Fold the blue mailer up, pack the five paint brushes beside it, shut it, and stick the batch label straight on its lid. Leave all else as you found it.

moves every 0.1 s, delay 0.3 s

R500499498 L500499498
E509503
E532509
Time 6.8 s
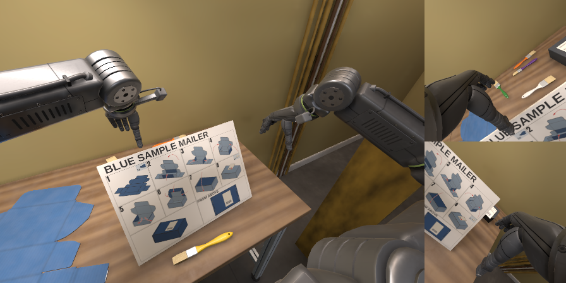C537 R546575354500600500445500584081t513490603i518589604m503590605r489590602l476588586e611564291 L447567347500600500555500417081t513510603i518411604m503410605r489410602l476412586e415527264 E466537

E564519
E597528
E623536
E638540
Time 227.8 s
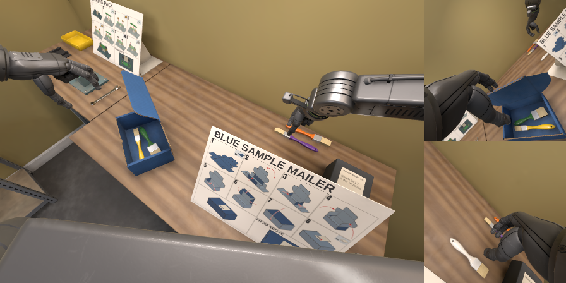C558 R560614331484597483543522588032t513517605i520562606m505562605r491534556l483533550e615537275 L425568326513598512430518431060t512497605i520425606m505424606r492466555l482467550e371555244 E506557

R498524495e499519503
Re500508499
hold
hold
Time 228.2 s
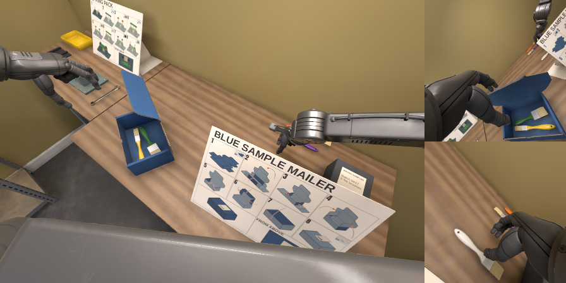C558 R558631328483597483543523588032t513517605i520562606m505562605r491534556l483533550e613548278 L425568326513598512430518431060t512497605i520425606m505424606r492466555l482467550e371555244 E506557

hold
R498520495t500501500i500499500m500499500
R496540491500499500500
R495551489e490528510
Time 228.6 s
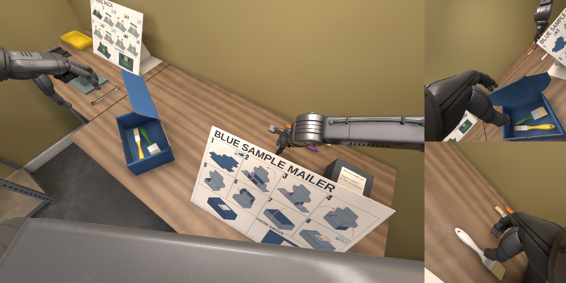C558 R558632328483597484543522588032t513517605i520562606m505562605r491534556l483533550e614550278 L425568326513598512430518431060t512497605i520425606m505424606r492466555l482467550e371555244 E506557

R496547491e490525509
R498536494e491520507
R499525497e493514505
R500513498
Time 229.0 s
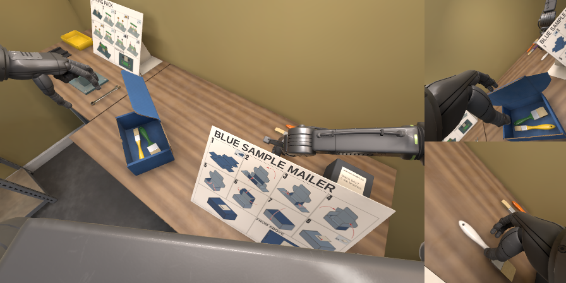C558 R557645325484597483542522588030t513518605i520561606m505561605r491534556l483533550e612556280 L425568326513598512430518431060t512497605i520425606m505424606r492466555l482467550e371555244 E506557

hold
hold
Rt500503500i500497500m500498501
Rt500505500i500495500m500496500
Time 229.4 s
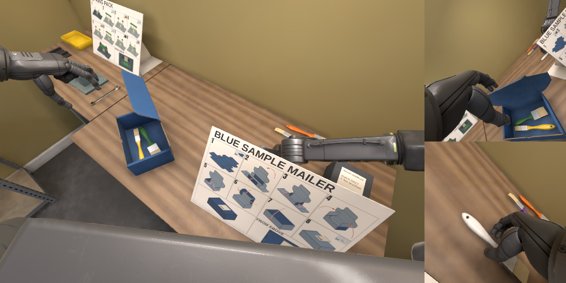C558 R557653325484597484542522588029t513518605i520560605m505560605r491534556l483533550e609561282 L425568326513598512430518431060t512497605i520425606m505424606r492466555l482467550e371555244 E506557

Rt500505500m500496500
Rt500505500i500495500m500496500
Rt500505500i500495500m500496501
Rt500504500i500495500m500496501
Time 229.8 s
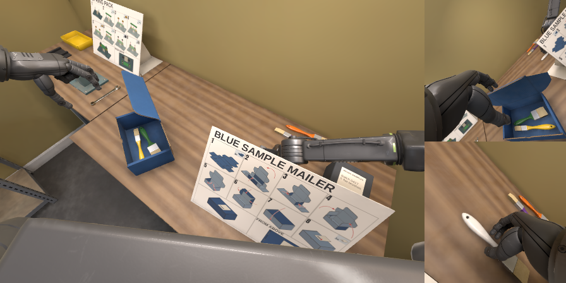C558 R557653325484597484542522588022t513522605i520556605m505556605r491534556l483533550e609562282 L425568326513598512430518431060t512497605i520425606m505424606r492466555l482467550e371555244 E506557

Rt500505500i500495500m500496500
Rt499505500i500495500m500495500
Rt499500500i501500500m500495500
hold
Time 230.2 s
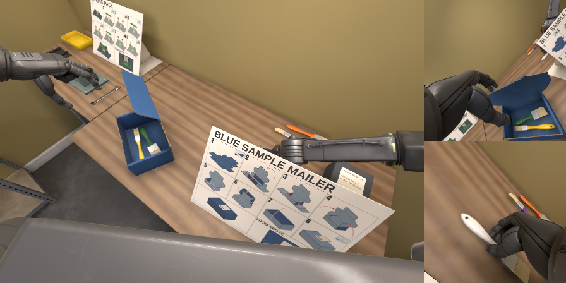C558 R557653325484597484542522588012t513527605i520551605m505551605r491534556l483533550e609562282 L425568326513598512430518431060t512497605i520425606m505424606r492466555l482467550e371555244 E506557

Rt500509498i499496499m500498499
Rt502524491i498489496m500493496r500500498l500500499
Rt505535482i497483493m499487492l500500498
R501500499t505537479i497481491m499484490r500500497
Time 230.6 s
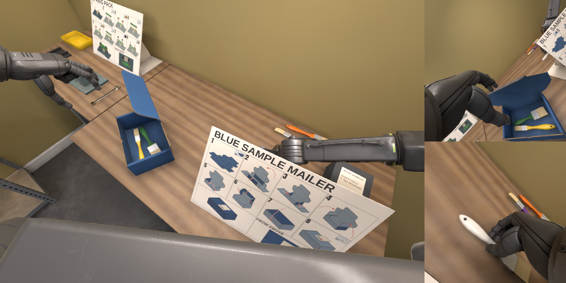C558 R557653325484597484542522588010t512526605i520550605m505548605r491534556l483533550e609562282 L425568326513598512430518431060t512497605i520425606m505424606r492466555l482467550e371555244 E506557

Rt505536480l500500498
Rr500500498l501500498
Rt505534481r500500498
Ri502482492r500500498l500500498
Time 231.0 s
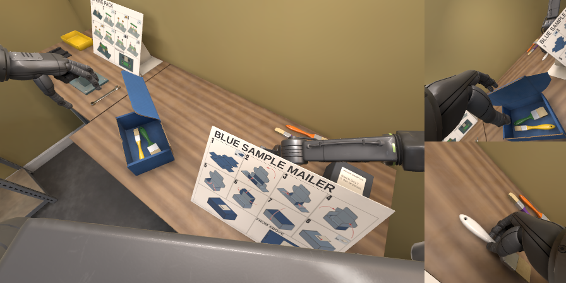C558 R557653325484597483542522588005t513530604i516549605m504548605r491534553l482533548e609562282 L425568326513598512430518431060t512497605i520425606m505424606r492466555l482467550e371555244 E506557

hold
Rt504534481r500500498l500500498
hold
hold
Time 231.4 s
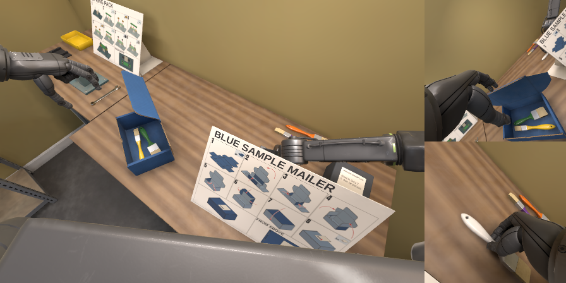C558 R557653325484597483542522588005t513530604i517549605m504547604r492534551l482533546e609562282 L425568326513598512430518431060t512497605i520425606m505424606r492466555l482467550e371555244 E506557

R500486500t501535481i497483493m500485492r500501498l500501499
R501469501
R504448505e513470490
R508435508e514462488
R509429510t502534481i496484492m498483489r500501499l500501499e512461486
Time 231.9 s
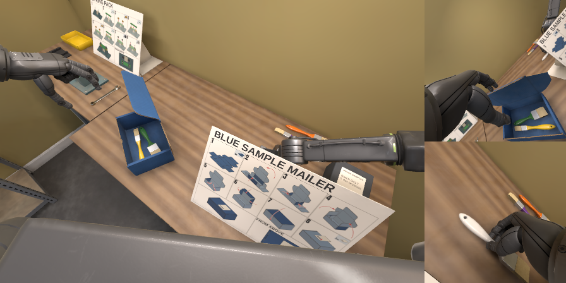C558 R557652325484597483542522588005t515530605i520548605m504547604r492534549l482533544e609561282 L425568326513598512430518431060t512497605i520425606m505424606r492466555l482467550e371555244 E506557

R508427510e510463485
R508426510e509465484
R507426510t504534481i501482492m498483490r500501499e508467484
R505425512500499500500e503468488
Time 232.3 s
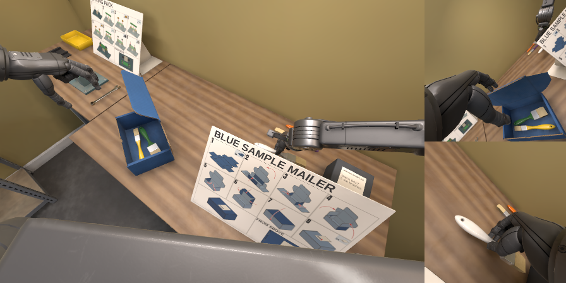C558 R559632327483597484542522588006t512530604i519548605m506549605r492535548l482534543e614550278 L425568326513598512430518431060t512497605i520425606m505424606r492466555l482467550e371555244 E506557

R503426515501498499500e500470492
R500427518504497498500i502481490e494465496
R497428521506495497500e490460498
R495429524507494497500e485456500
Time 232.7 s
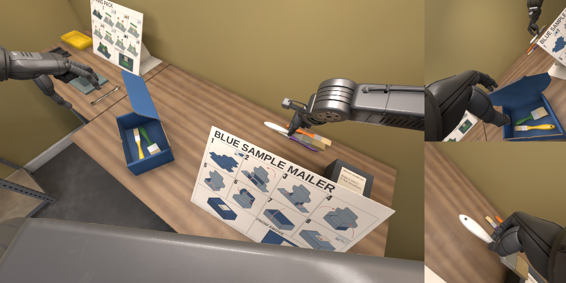C558 R561604332483597484542521588005t511530604i514549605m504548605r492536547l482535543e617536272 L425568326513598512430518431060t512497605i520425606m505424606r492466555l482467550e371555244 E506557

R494433524507494497500i498484493e484462501
R495453517505496497500i497486494
hold
hold
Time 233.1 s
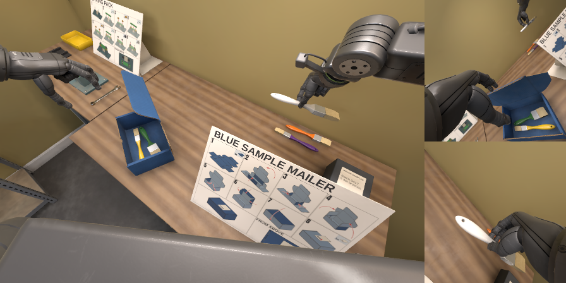C558 R560579340487599490537514592005t511530604i520547604m505549605r492536547l482535543e613522271 L425568326513598512430518431060t512497605i520425606m505424606r492466555l482467550e371555244 E506557

R501498499501500500500i499483492
hold
hold
Ri502481491 B499502500
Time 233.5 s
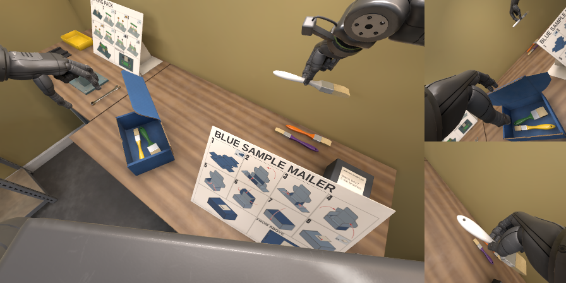C558 R559571343490599493535511593005t511530604i518548605m504549605r492536547l482535543e611519272 L425568326513598512430518431060t512497605i520425606m505424606r492466555l482467550e371555244 E506557

B497507500
B495516500
Ri498485493 B492524500
B489532500
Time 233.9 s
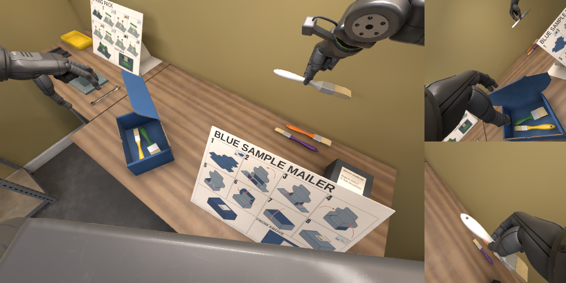C558 R559571343489599493535510593005t511530604i517548605m504548605r492536547l482535543e610519271 L425568326513598512430517431060t512497605i520425606m505424606r492466555l482467550e369555244 E506557

Ri497486494m499482489 B486539500
B484546500
B482551500
B481555501
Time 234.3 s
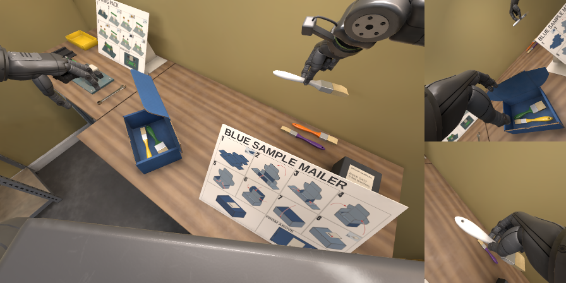C558 R559571343489599493535510593005t511530604i519547605m505549605r492536547l482535543e607519270 L424568326512598512430517431060t512497605i520425606m505424606r492466555l482467550e367555243 E506557

Rt506534481i498485493m498481488 B480558501
B479561500
B478563500
Ri496488494 B478563500
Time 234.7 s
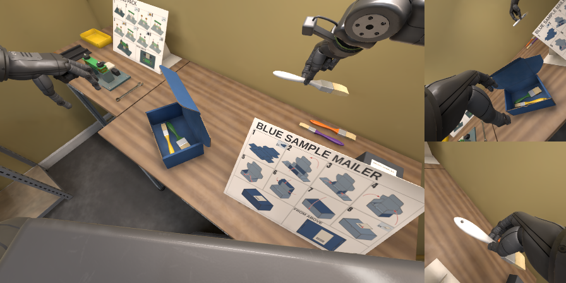C558 R559570343489599493535510593005t510530604i519547605m506549605r492536547l482535543e611519271 L425568326513598512430518431060t512497605i520425606m505424606r492466555l482467550e370555244 E506557

B478561500
B479559500
Rt508534481m500481489 B481556501
B482552500
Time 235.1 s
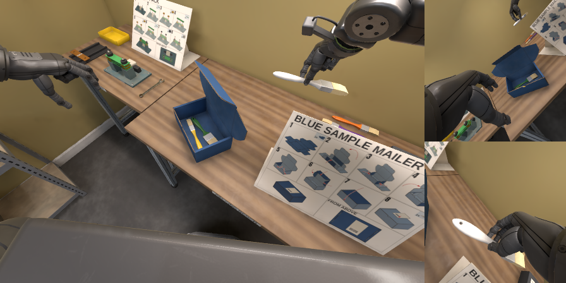C558 R559570343490599493535510593005t510530604i522547605m504549605r492536547l482535543e608519271 L425568326513598512430518431060t512497605i520425606m505424606r492466555l482467550e368555243 E506557

B484547500
B486540500
Rt508534481i495486494m499481488 B488533500
B491526500
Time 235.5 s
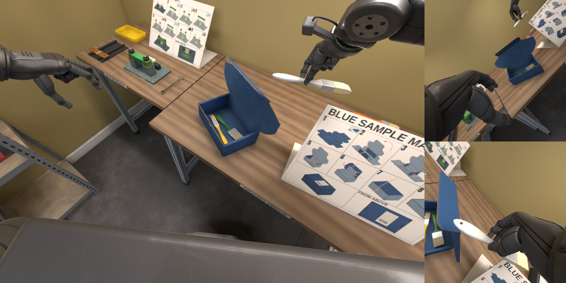C558 R559570344490599493535510593005t511530604i522547605m505549605r492536547l482535543e609519271 L425568326513598512430518431060t512497605i520425606m505424606r492466555l482467550e369555244 E506557

B494518500
B497509500
Ri496484492
hold
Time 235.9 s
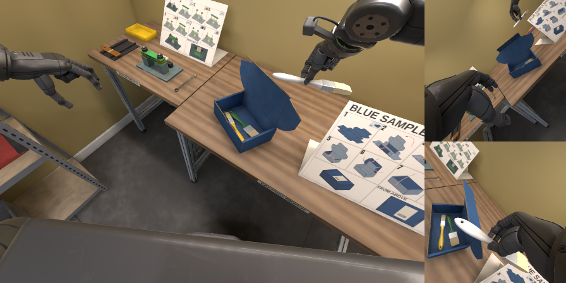C557 R560570344490599493535510593005t512530604i521548605m506549605r492536547l482535543e612519272 L425568326513598512430518431060t512497605i520425606m505424606r492466555l482467550e372555245 E506557

hold
Ri500482492m498484490
hold
Rt500533482
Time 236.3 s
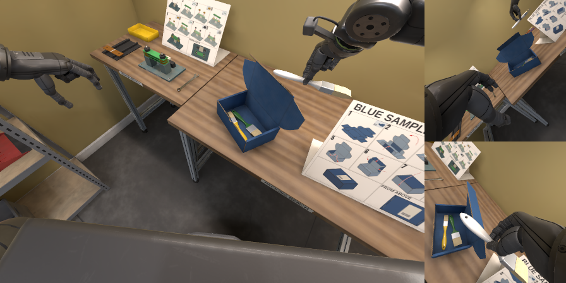C558 R559571343489599493535510593005t516530604i516549605m505546604r492536547l482535543e611519271 L425568326513598512430517431060t512497605i520425606m505424606r492466555l482467550e370555244 E506557

hold
Rt499534481i496484493
hold
hold
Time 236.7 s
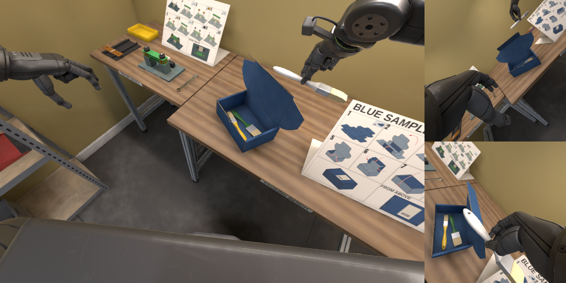C558 R559570343490599493535510593005t518530604i521549605m506546604r492536547l482535543e611519272 L425568326513598512430518431060t512497605i520425606m505424606r492466555l482467550e371555244 E506557

hold
hold
R483512483501502500500t499534481e495495503
R466525467502503499500e488488508
